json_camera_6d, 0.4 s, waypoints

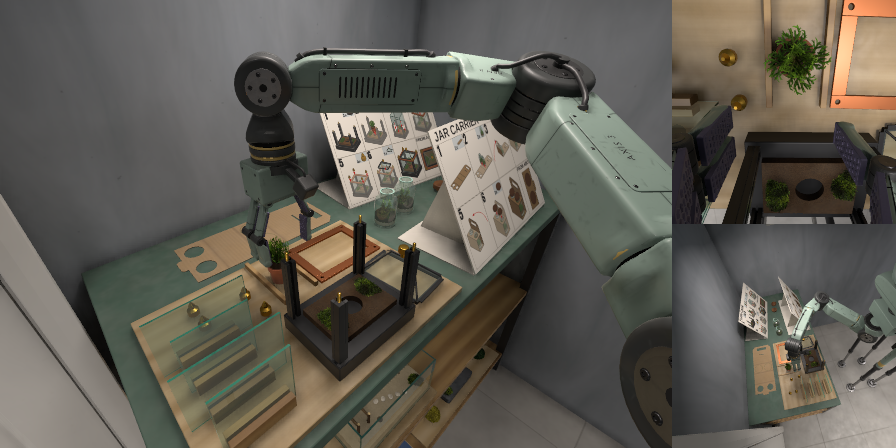R -86 30 542, 2 85 53, 73 -37 57, 78. Base. Camera 444, -1 -85 -53
{"arm": {"position": [-0.086, 0.030, 0.542], "rotation": [-0.679, -0.383, 0.627, 0.734, -0.371, 0.568], "gripper": 0.078}, "base": [0.000, 0.000, 0.000]}

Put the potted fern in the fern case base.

{"arm": {"position": [-0.105, 0.026, 0.581], "rotation": [-0.679, -0.383, 0.626, 0.734, -0.371, 0.569], "gripper": 0.078}, "base": [0.000, 0.000, 0.000]}
